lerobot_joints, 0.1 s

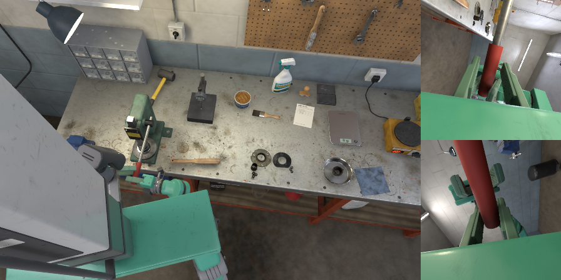R joints -11 -39 16 139 -137 72 16, 328 21 271, 45 88 -14, -7 -13 -99, 26. L joints -4 -16 36 101 -141 122 -14, 363 -23 274, -10 -97 -21, -5 -21 98, 40. Torso joints 379. Base. Camera -191 -256 1553, 44 -9 -90, -22 -97 -2
{"right_j1.pos": -11.1, "right_j2.pos": -39.0, "right_j3.pos": 16.4, "right_j4.pos": 139.0, "right_j5.pos": -136.9, "right_j6.pos": 72.0, "right_j7.pos": 16.3, "right_grip.pos": 25, "left_j1.pos": -3.6, "left_j2.pos": -15.9, "left_j3.pos": 35.6, "left_j4.pos": 101.0, "left_j5.pos": -141.3, "left_j6.pos": 121.6, "left_j7.pos": -14.0, "left_grip.pos": 39, "t1.pos": 378.8, "forward.pos": 0.0, "left.pos": 0.0, "turn_left.pos": 0.0}

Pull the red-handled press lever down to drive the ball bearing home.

{"right_j1.pos": -10.7, "right_j2.pos": -39.4, "right_j3.pos": 15.5, "right_j4.pos": 137.2, "right_j5.pos": -134.5, "right_j6.pos": 71.4, "right_j7.pos": 10.3, "right_grip.pos": 0, "left_j1.pos": -7.1, "left_j2.pos": -17.3, "left_j3.pos": 34.0, "left_j4.pos": 100.7, "left_j5.pos": -139.0, "left_j6.pos": 114.8, "left_j7.pos": -15.8, "left_grip.pos": 0, "t1.pos": 381.5, "forward.pos": 0.2, "left.pos": -0.1, "turn_left.pos": 0.0}
